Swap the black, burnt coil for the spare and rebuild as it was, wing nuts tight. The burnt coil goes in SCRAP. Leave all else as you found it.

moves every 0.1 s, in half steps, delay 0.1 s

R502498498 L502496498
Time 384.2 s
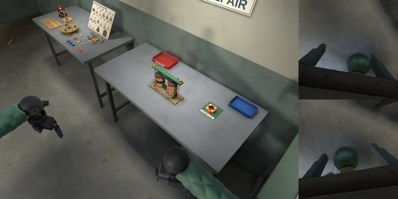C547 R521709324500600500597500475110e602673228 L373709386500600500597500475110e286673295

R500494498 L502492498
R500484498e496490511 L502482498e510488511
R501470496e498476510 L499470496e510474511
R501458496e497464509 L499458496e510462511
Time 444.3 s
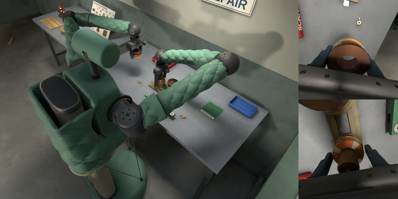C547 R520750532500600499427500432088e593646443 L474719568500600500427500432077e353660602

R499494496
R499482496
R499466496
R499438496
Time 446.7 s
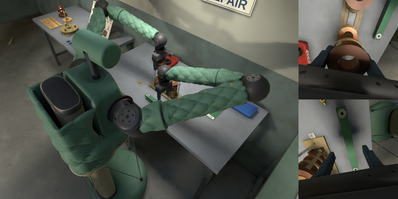C547 R522739475500600500426500432069e605639393 L518722534499600500427500432077e416643604

L502528498
L496512499
hold
hold
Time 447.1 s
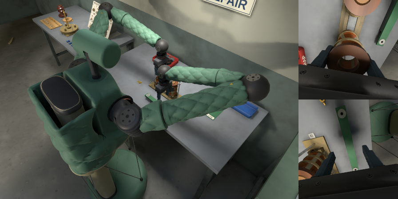C547 R522739475500600500426500432069e605639393 L520731532500600500427500432077e420647604

hold
hold
hold
R496498501 L498496500
hold
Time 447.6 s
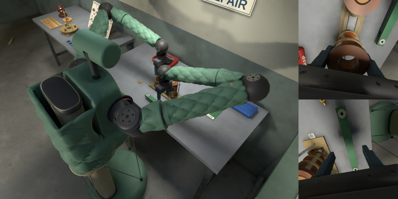C547 R522739475500600500426500432069e605639393 L520731532500600500427500432077e420647604

hold
hold
R496510501 L498504498
R493526505 L498514498
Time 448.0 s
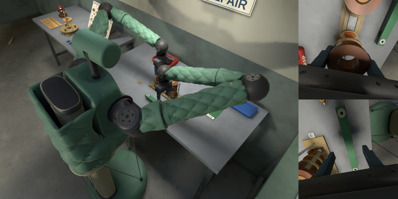C547 R521739476500600500426500432069e605639394 L520731533500600500427500432077e420647604

R487552510 L498522498
R484572515e510548555 L498524498
R480586517e508558566 L498530500
R480588517502500500500e506564564 L498532498e514518502
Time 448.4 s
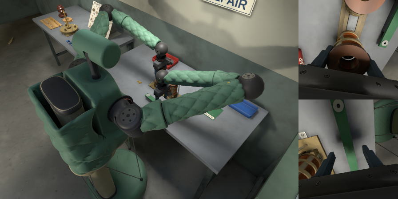C547 R519753478500600499426500432069e606646402 L520737533500600500427500432077e421650605

R483576511e507558547 L498534498
R489560506e505550534 L499532496
R494540501e503538518 L499526496
R498522498e503522506 L498514498
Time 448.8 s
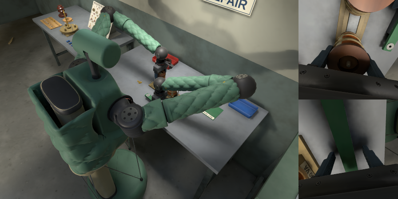C547 R516767481500600500426500432069e607657414 L520745533500600500427500432077e423654605

L498504498
R500500498
hold
R500498498500500500460
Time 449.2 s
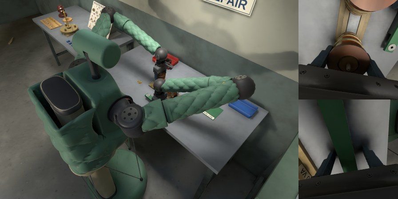C547 R516771481500600500426500432069e607660415 L520747533500600500427500432077e423655606

R498498498500500500460
R498498498500500500460
R500498498500500500460
R497498496500500500490
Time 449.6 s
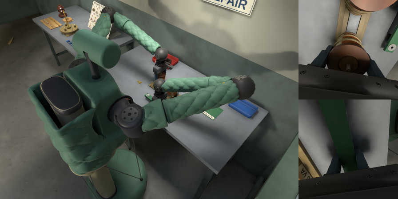C547 R516771481500600500426500432032e607660415 L520747533500600500427500432077e423655606

R497498496500500500490
R497498496500500500490
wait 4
L500500498502500500517
hold
hold
hold
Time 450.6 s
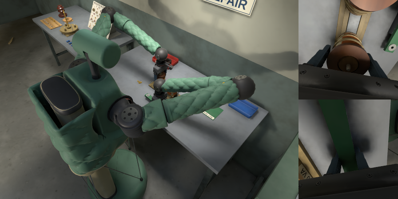C547 R516771481500600500426500432032e607660415 L520747533500600500427500432094e424655605

hold
hold
L498490498
L498476498
L500450498
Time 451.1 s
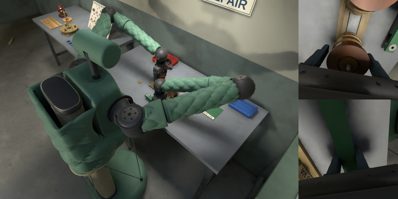C547 R516771481500600500426500432032e607660415 L519747533500600501427500432094e424655605

L499422496e489468496
R500490498 L496404499e483458493
R500476498 L490396501500498500500e473460494
R498448498 L473410508500494500500e457470498
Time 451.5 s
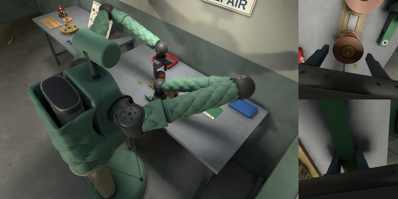C547 R516771481500600500426500432032e607660415 L519732533500600501426501432094e420647604

R498414502 L450436516500488500500e440482503
R499384508 L427470523500482500460e421502510
R502378516 L409500530500478500460e407520512
R508382529 L402524535500478500460e397538514
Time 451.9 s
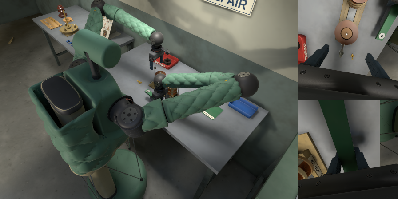C547 R516757481500600500426500432032e606650411 L510718536501600501433501426094e405642605

R515392542 L404542535500478502500e401546511
R521402558 L416556531500478502500e416548507
R525414571 L427568525500482502500e424552507
R529430583 L440582519500486500460e444556504
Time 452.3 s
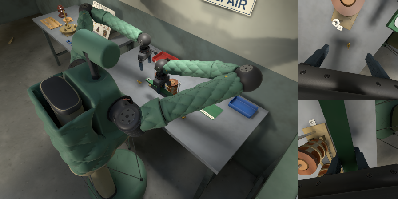C547 R518738488500600500426500432032e602637407 L491725543500600500444501417094e382650607

R532448588 L455592513500488500475e466554505
R532462590 L471594508e487550508
R534474588 L482596503500496500500e509546507
R527484571 L492580499
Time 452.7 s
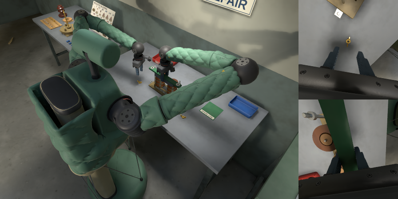C547 R526726509500600500426500432032e599633414 L479747548500600500453500412046e372662607

R517488548 L497554496
R508486523 L499524496502500500500
R501484506 L499508494
hold
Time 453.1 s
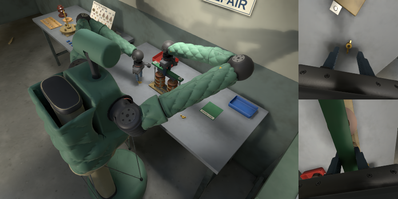C547 R530726521500600500426500432032e598635421 L478760549500600500454500411046e374668609

hold
hold
hold
hold
